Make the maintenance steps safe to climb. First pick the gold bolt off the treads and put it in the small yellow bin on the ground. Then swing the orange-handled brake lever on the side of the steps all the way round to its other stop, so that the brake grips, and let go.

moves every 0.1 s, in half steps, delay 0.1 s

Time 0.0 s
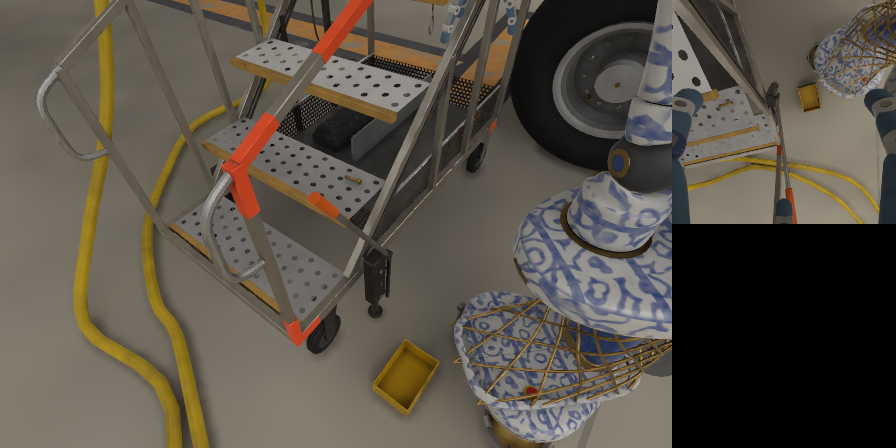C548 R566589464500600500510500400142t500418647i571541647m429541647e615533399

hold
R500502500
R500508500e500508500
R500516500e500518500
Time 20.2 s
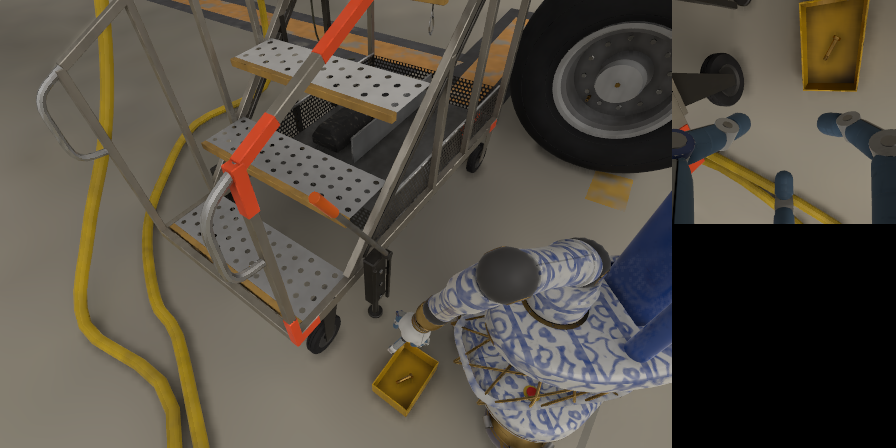C548 R526772371468593515522523405065t500459646i535520646m465520647e562638335

R477390496512508526500
R477390499513508529500
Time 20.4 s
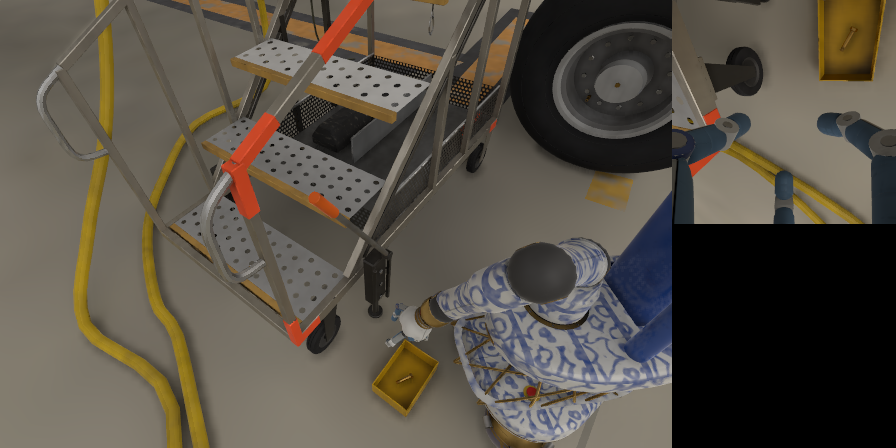C548 R523760370460590520517529406065t500459646i535520646m465520647e572631331

R475392502516508531500
R471392504517510532500
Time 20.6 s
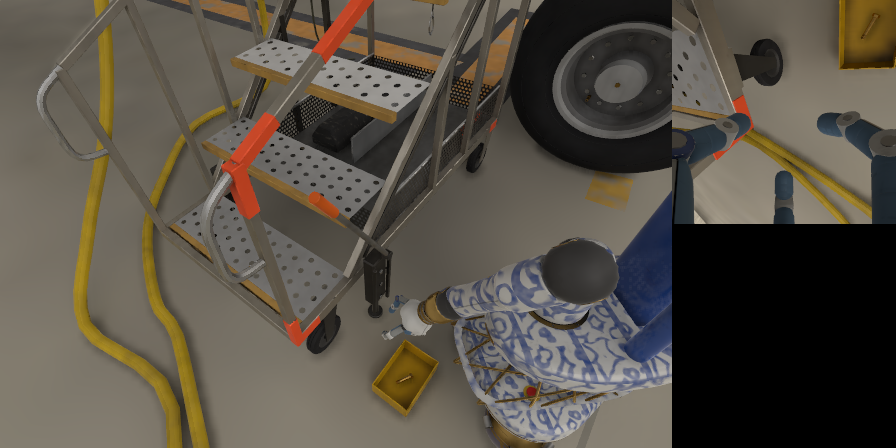C548 R521748371452584525511534407065t500459646i535520646m465520647e583625327

R469394506517510532500
R469392506517510535500
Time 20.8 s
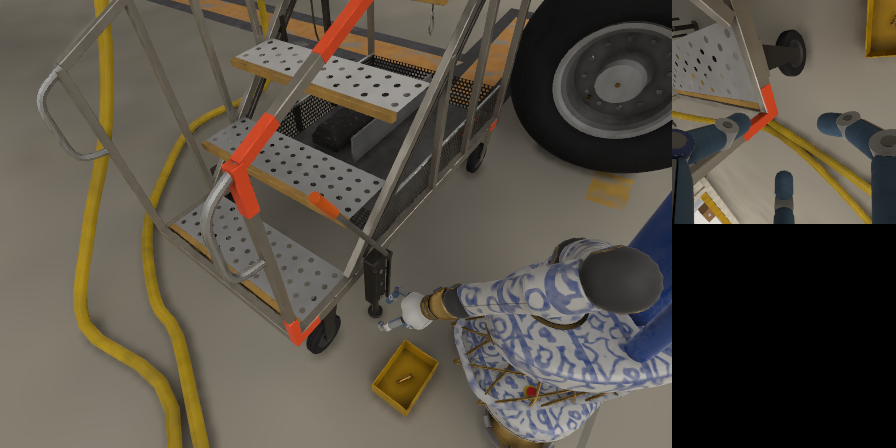C548 R518736371444577531504540408065t500459646i535520646m465520647e593624321

R468392504517510535500
R468392504517510535500
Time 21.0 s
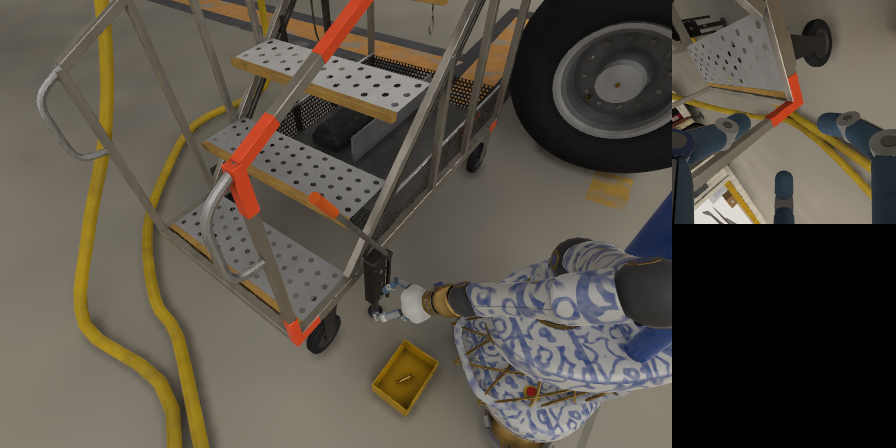C548 R515724372437568537495545411065t500459646i535520646m465520647e603626315

R469392506517510535500
R469390503517510535500
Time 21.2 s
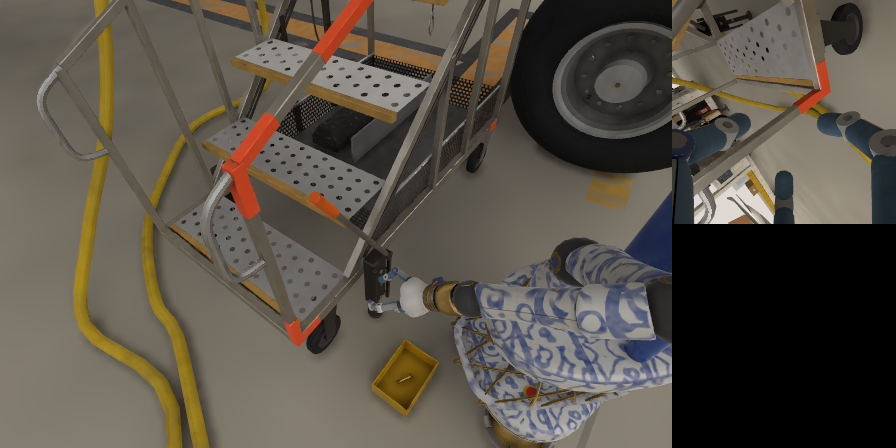C548 R511713373430557543486548414065t500459646i535520646m465520647e610629310

R468390504517510535500
R468392504517510535500
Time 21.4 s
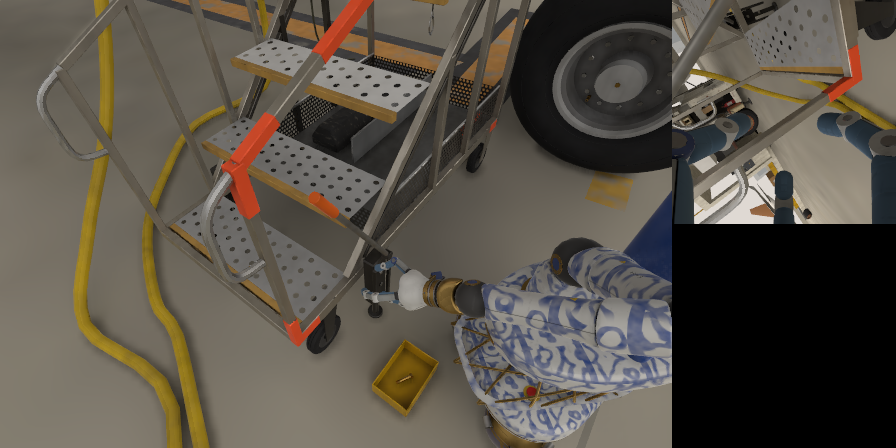C548 R508701374426546549477551417065t500459646i535520646m465520647e616635304

R467394509519510534500
R464396512517508532500
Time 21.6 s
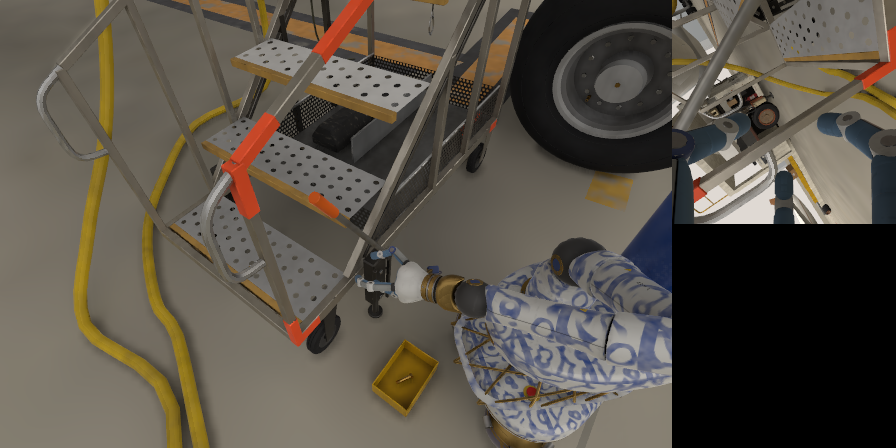C548 R504689375423534554467552421065t500459646i535520646m465520647e618641300

R462398515516508531500
R462400518515508528500
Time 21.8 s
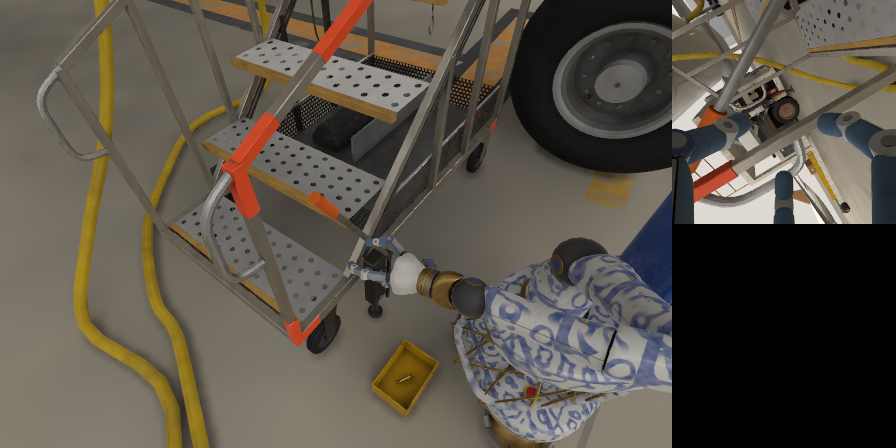C548 R501677377421522558459552425065t500459646i535520646m465520647e617648296

R462416521512506523500
R465434523510504516500
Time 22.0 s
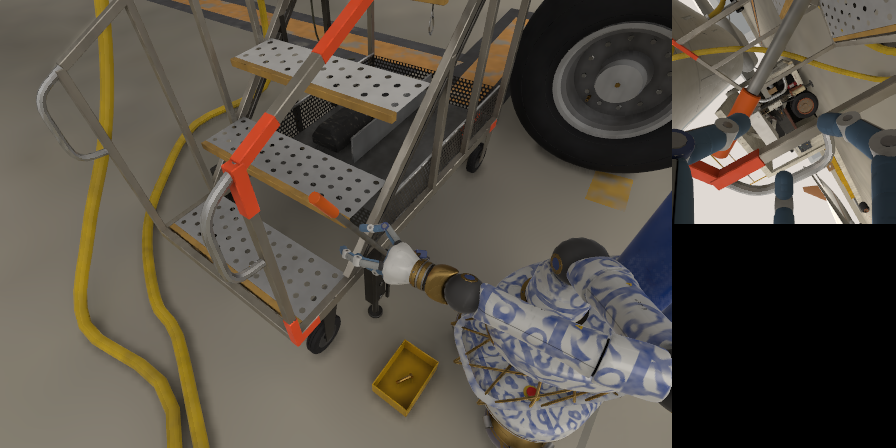C548 R497666379422511561451551429065t500459646i535520646m465520647e613653294

R471452520507502511500
R480466515504502508500
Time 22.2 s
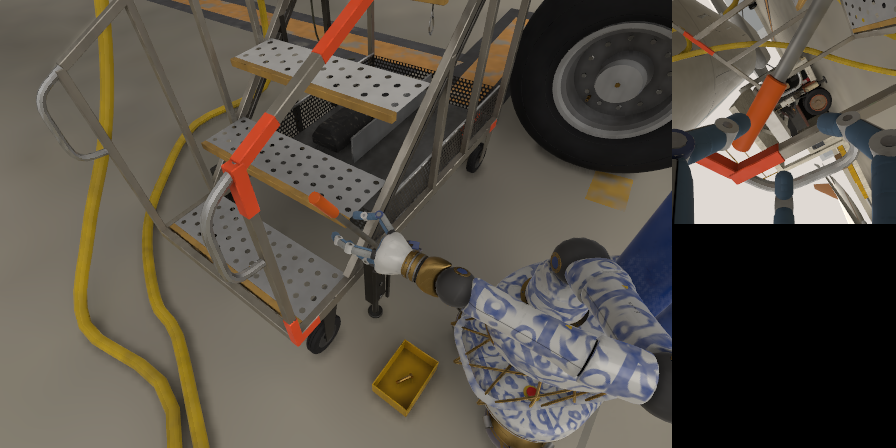C548 R492657382422503563447550432065t500459646i535520646m465520647e606654295

R491482508
hold
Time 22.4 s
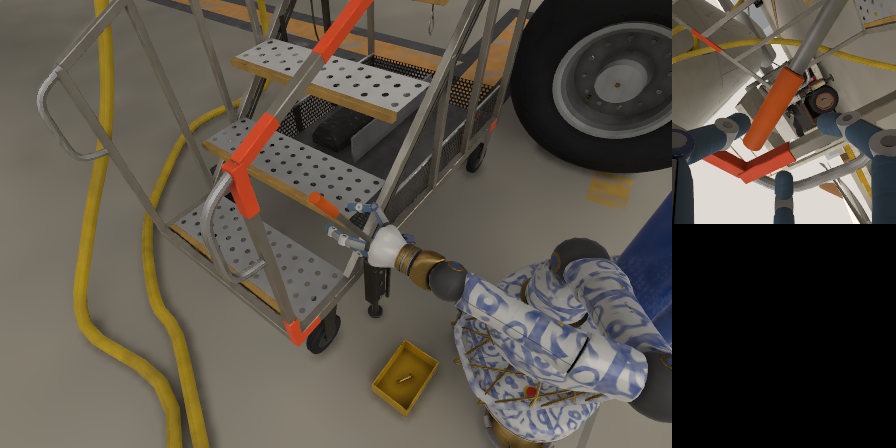C548 R491655383423501563445549432065t500459646i535520646m465520647e605654295

R499498502502500501500
hold
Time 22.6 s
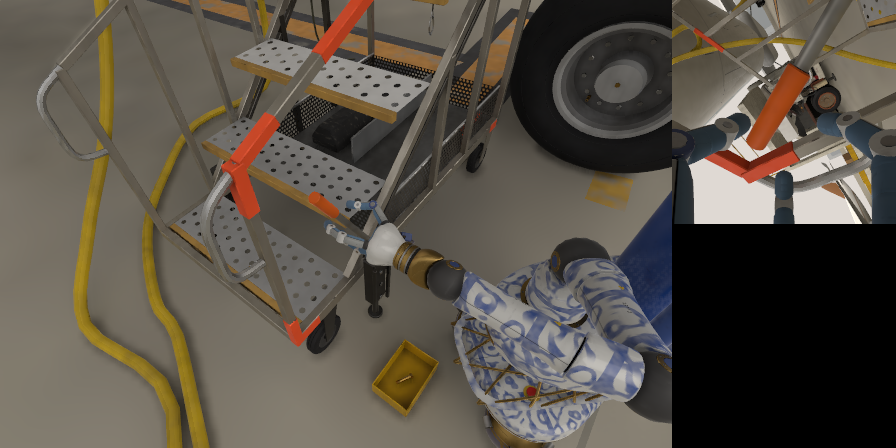C548 R490654383423501564445549432065t500459646i535520646m465520647e604655295

R500500500
R499500502
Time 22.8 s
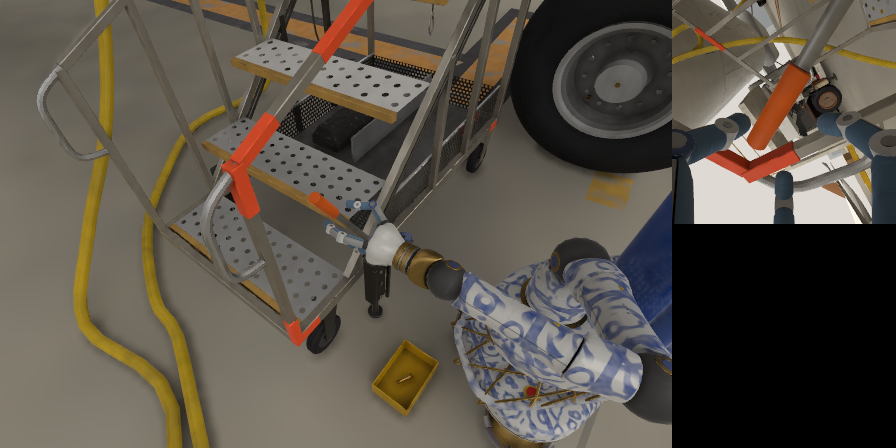C548 R490654384423500564445549433065t500459646i535520646m465520647e604655295

R488502511
R478502523
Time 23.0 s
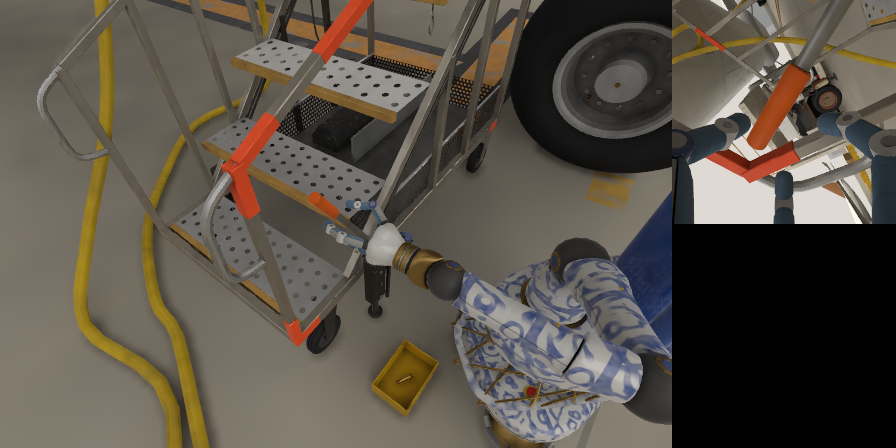C548 R490654384423500564445549433065t500459646i535520646m465520647e604655295

R465500533
R457500542t500502500i498499500m503498500
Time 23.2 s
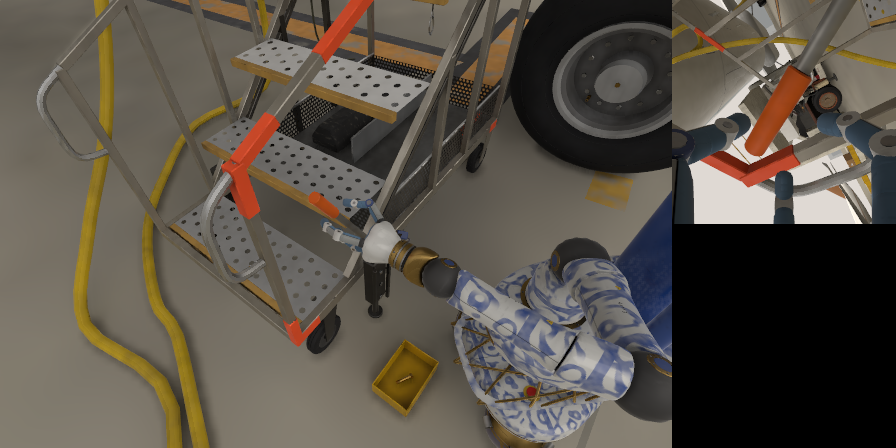C548 R487654387423500564445549433065t500459646i535520646m465520647e597654297

R457500542501500498500t500503500i496498500m504497499
R462498536t500511498i487492497m514492496
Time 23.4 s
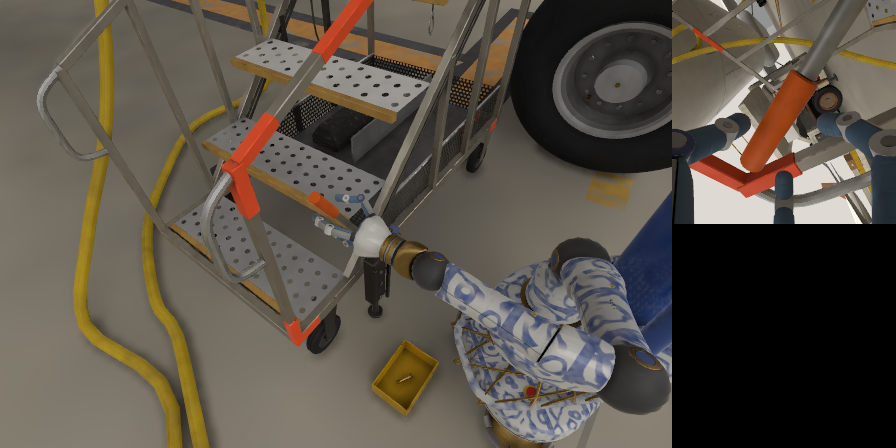C548 R483654391423500564444549433064t500460646i535520646m465520647e594654299

R471500528t500504500i497498500m504498500
R479500519t500502500i498499500m502499500
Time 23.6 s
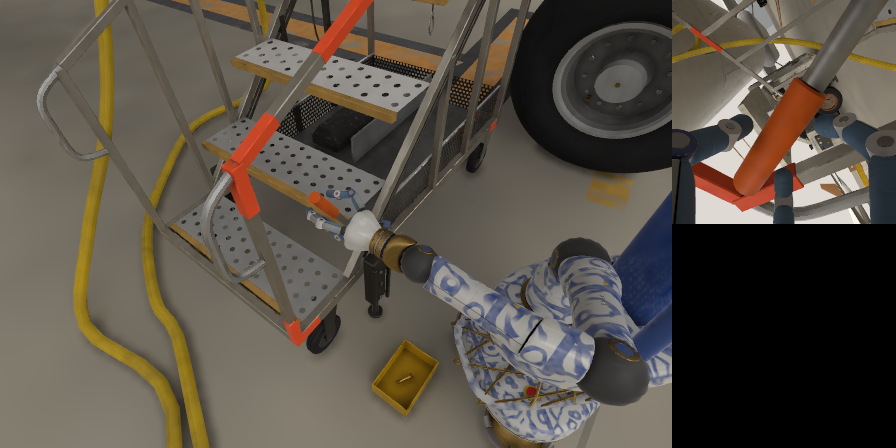C548 R478654395423500564445550433054t500464646i530517646m470517646e588653301

Rt500510497i488493496m512493496
R497500503t500500501i501501501m498501501
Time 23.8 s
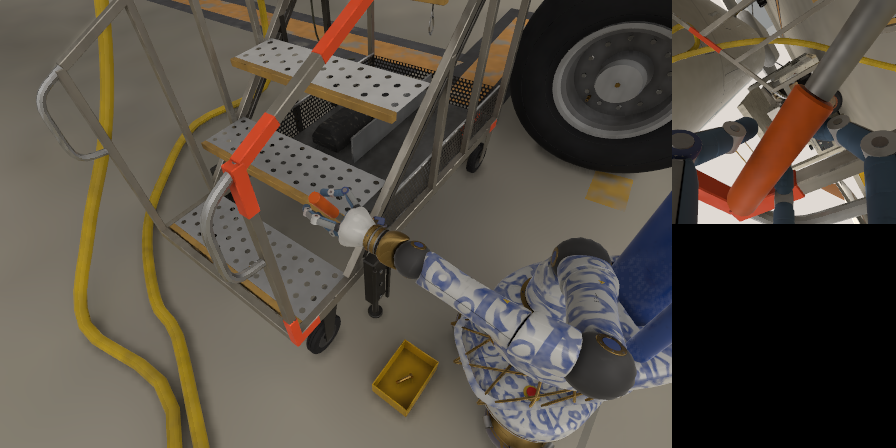C548 R476654397423500564445550433049t500466646i528516646m473516646e585652303

R500500500
Rt500500502i501501503m499501503
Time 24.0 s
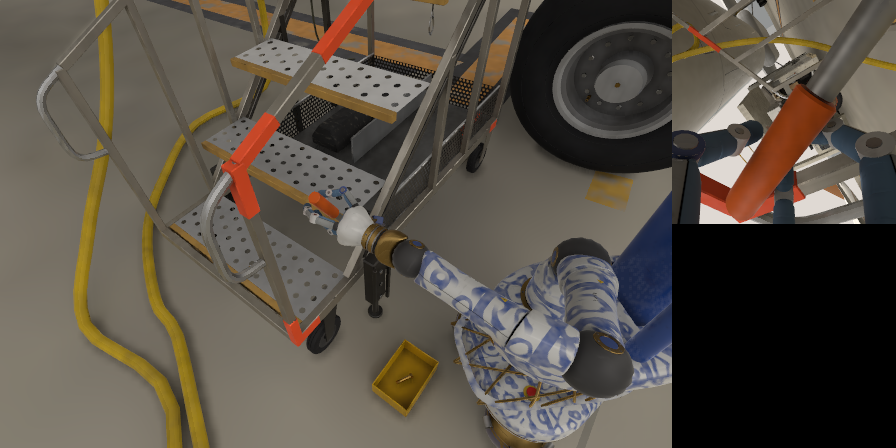C548 R476654397423500564445550433041t500470646i524514645m476514645e585652303

Rt500504501i497498501
Rt500505500
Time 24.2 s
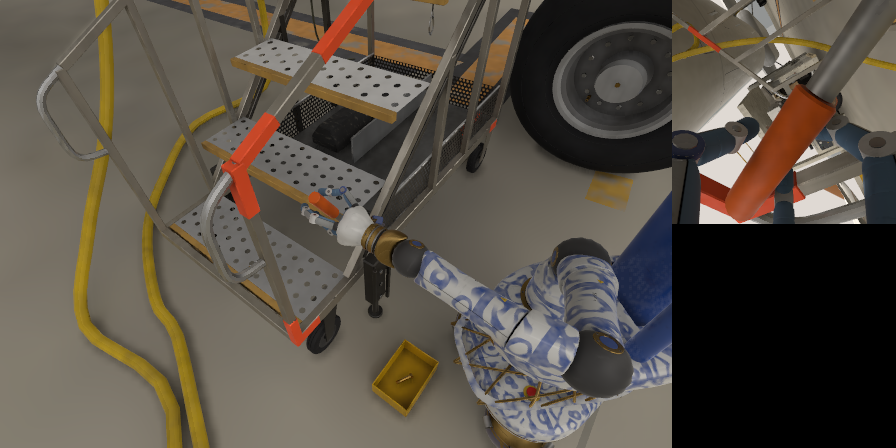C548 R476654397423500564445550433047t500468647i527516647m473516647e585652303

Rt500506500i495497500m505497500
Rt500506500i495497500m505497500
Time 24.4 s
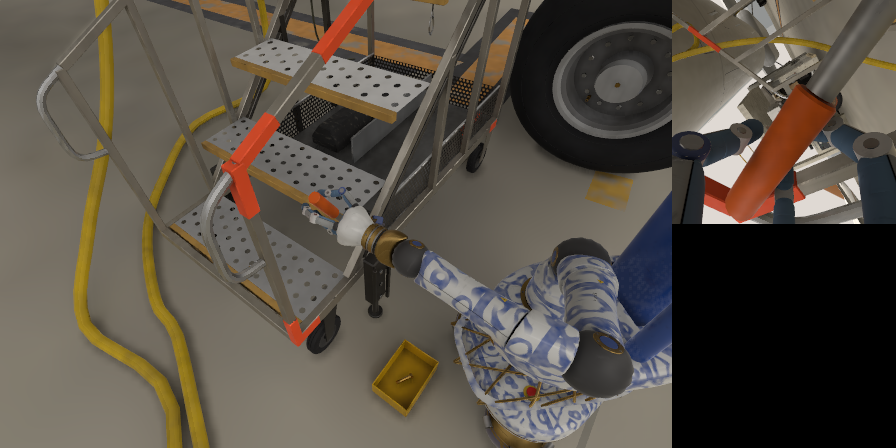C548 R476654397423500564445550433039t500472647i524514647m476514647e585652303

Rt500506500i495497500m505497500
Rt500506500i495497500m505497500
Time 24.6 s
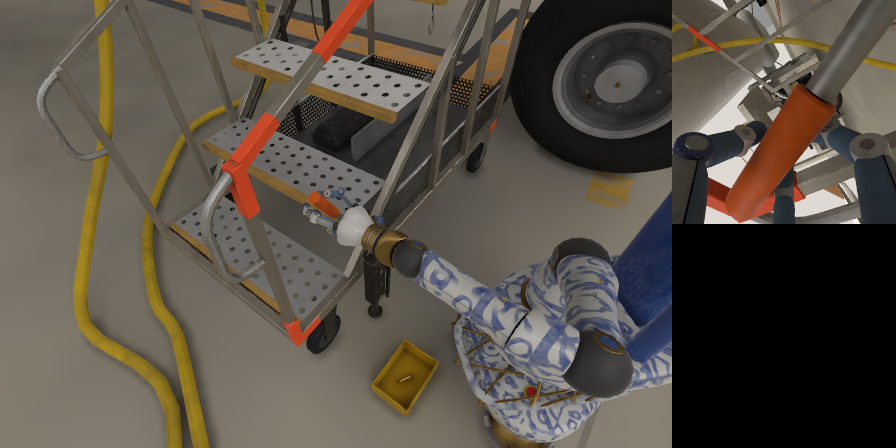C548 R476654397423500564445550433032t500476647i521512647m479512647e585652303

Rt500506500i495497500m505497500
Rt500501500i495497500m505497500
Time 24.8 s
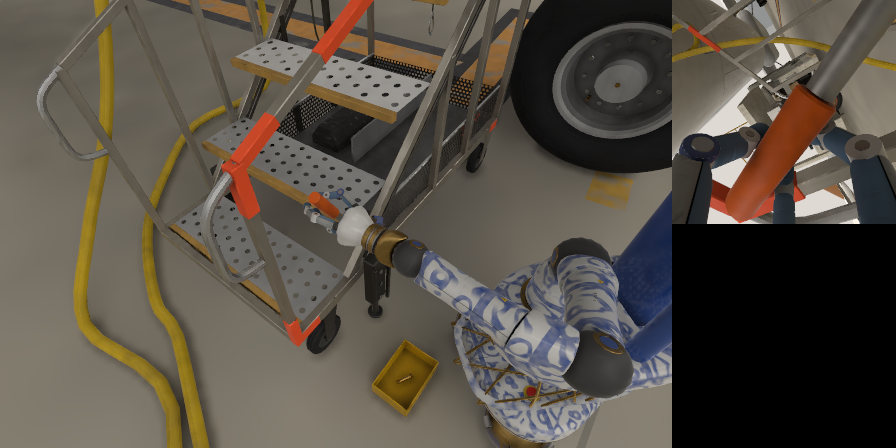C548 R476654397423500564445550433025t500479647i518511647m482511647e585652303

Ri494497499m506497499
Ri494497499m506497499
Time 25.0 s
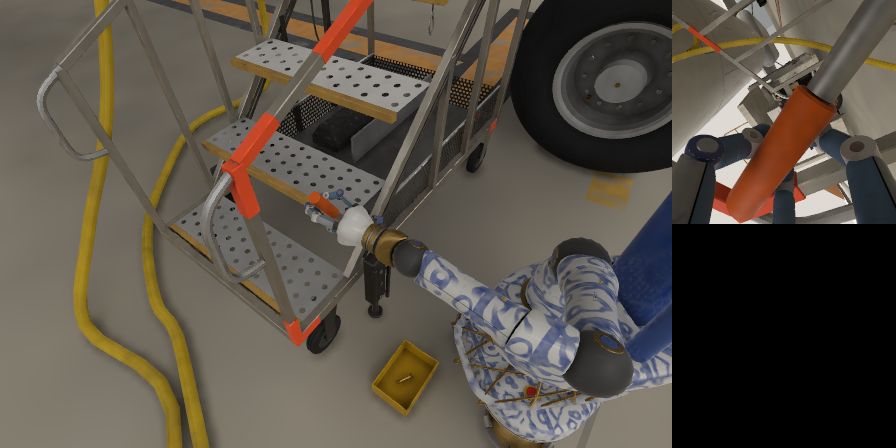C548 R476654397423500564445550433020t500481647i516509647m485509647e585652303

Ri495497499m505497499
Ri496497500m504497500
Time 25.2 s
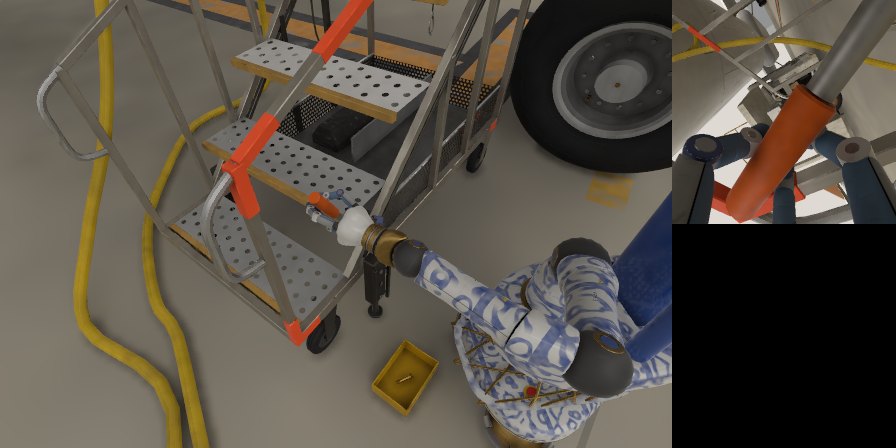C548 R476654397423500564445550433015t500480647i512507647m489507647e585652303

Ri496498500m504497500
Ri496498500m504498500
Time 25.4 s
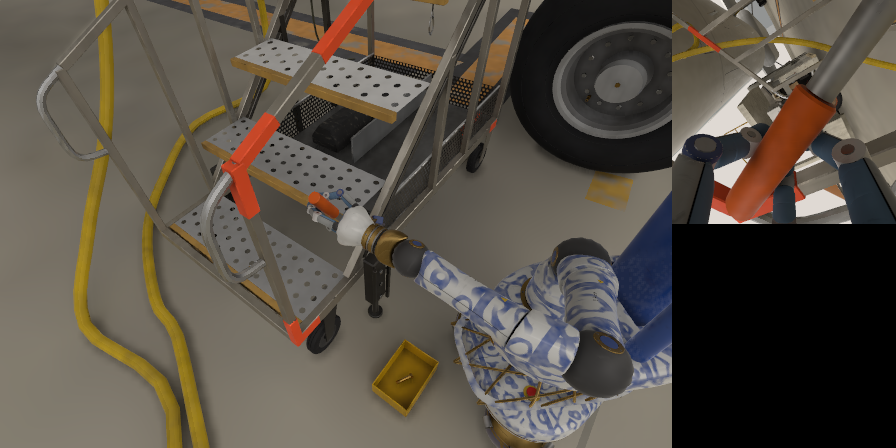C548 R476654397423500564445550433011t500480647i509505646m491505646e585652303

Ri496498500m504498500
Rt500504498i497498498m504498498
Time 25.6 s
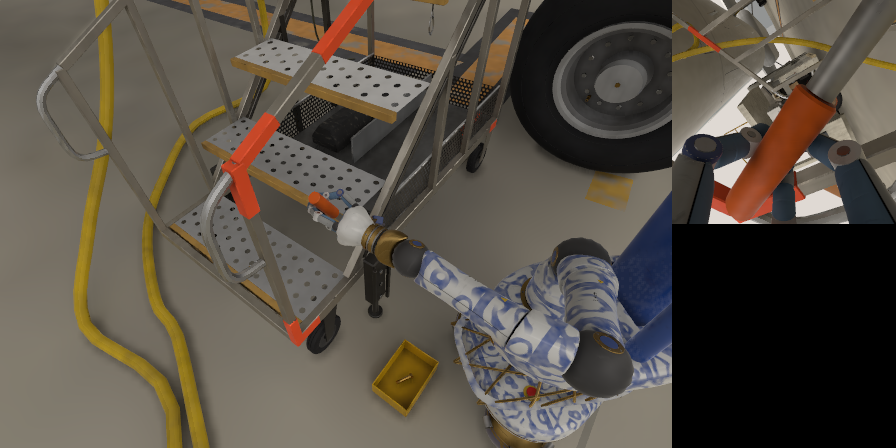C548 R476654397423500564445550433008t500480647i508504647m493504647e585652303

Rt500514493i485492489m515491489
Rt500524487i473485477m527485476
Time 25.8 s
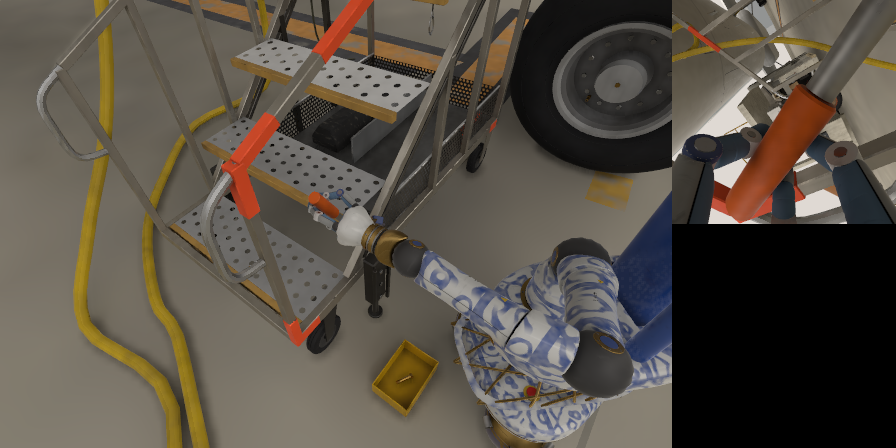C548 R476654397423500564445550433007t500480647i507503647m494503647e585652303

Rt500529482i467482467m534482466
Ri468484469m533484468
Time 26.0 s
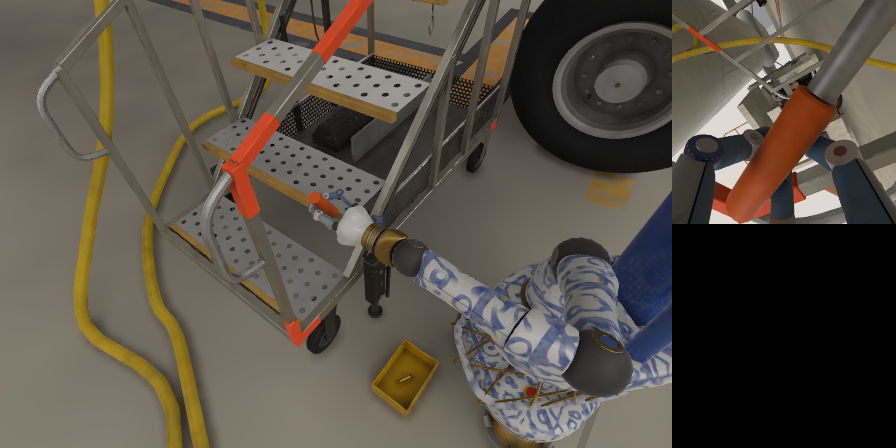C548 R476654398423500564445550433001t500485645i505501644m495500645e585652303

Rm532485469
R503500497t500525484
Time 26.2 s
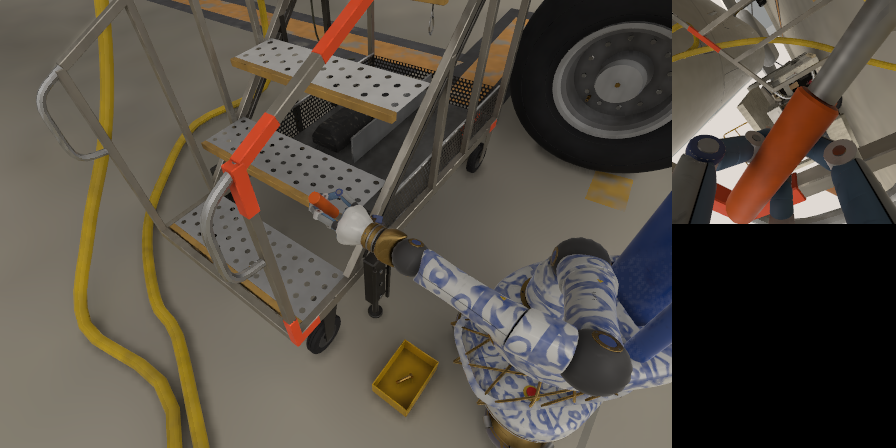C548 R475654398423500564445550433000t500486644i505500644m496499644e585652304

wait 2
R509494505497500503500
R518486515496500505500
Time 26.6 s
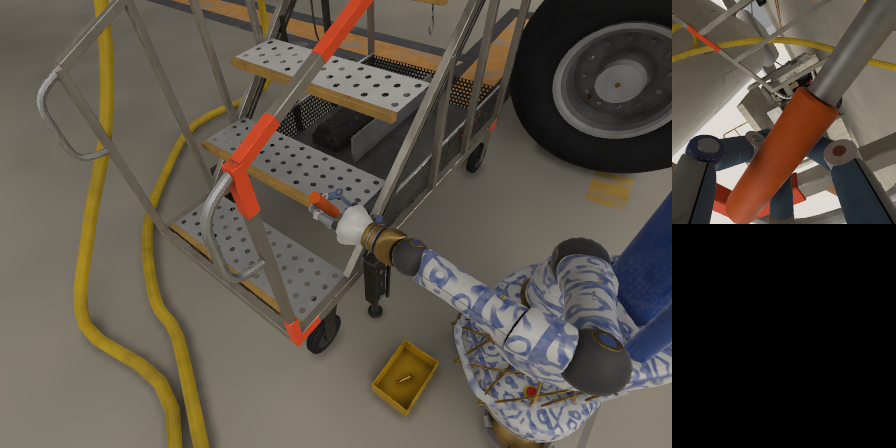C548 R475654398423500564445550433000t500486644i505500644m496499644e585652304

R530476530492500506500
R544466544490502509500e518444522
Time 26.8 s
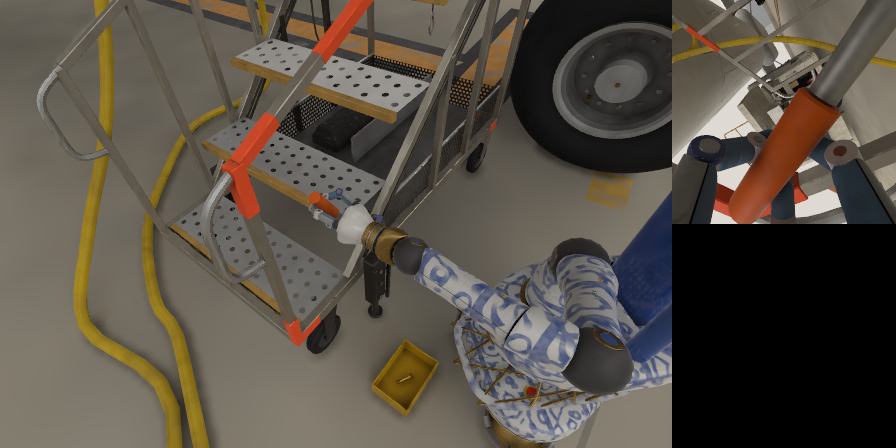C548 R476654398422500563445548432000t500488643i505502644m496502644e585650304

R560456565487502513500e523428532
R570454576484502513500
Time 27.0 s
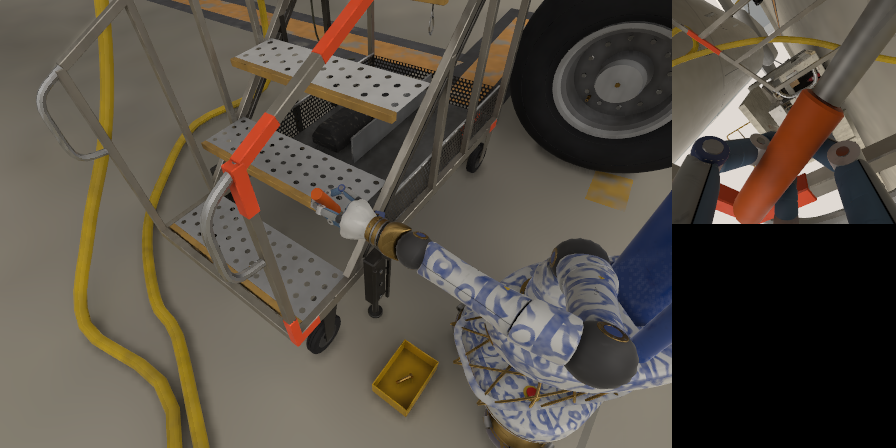C548 R478652401422500563444544430000t500491643i506504645m497505644e586646306

R576454584481502513500
R579458589480502515500
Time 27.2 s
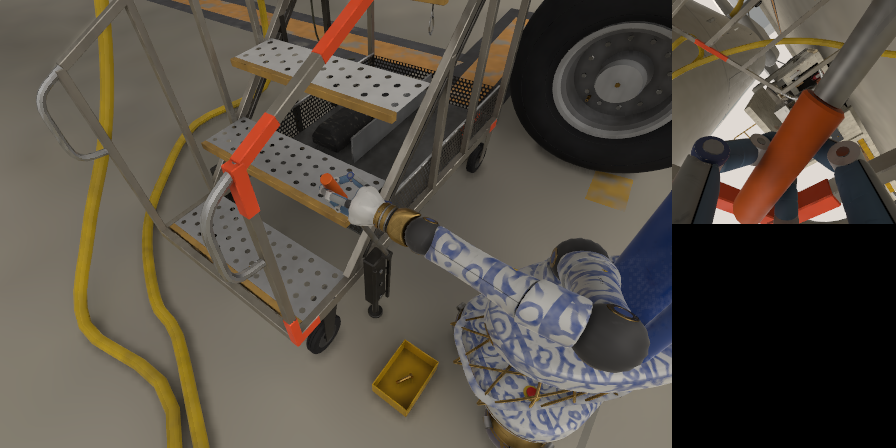C548 R483647407422500563442539428000t500491642i506504645m496505645e589639310

R582462592480502515500
R582468592480502515500
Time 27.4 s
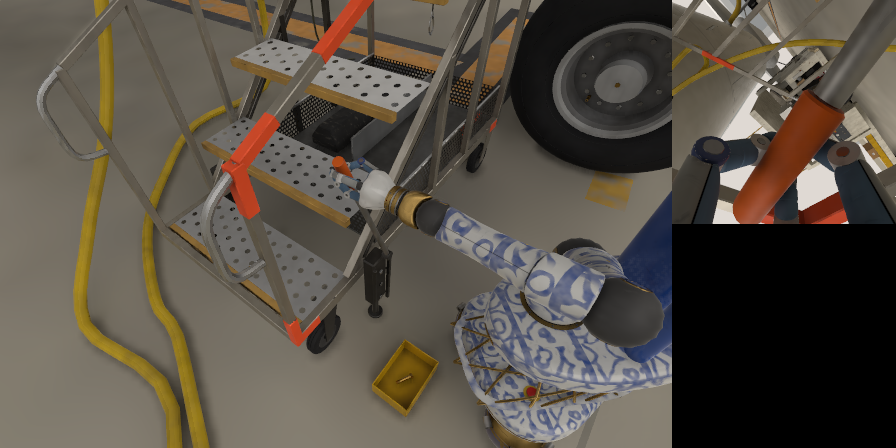C548 R490643415422500563440531426000t500491642i505504645m496505645e592630315

R584474593479502516500
R584478593479502516500
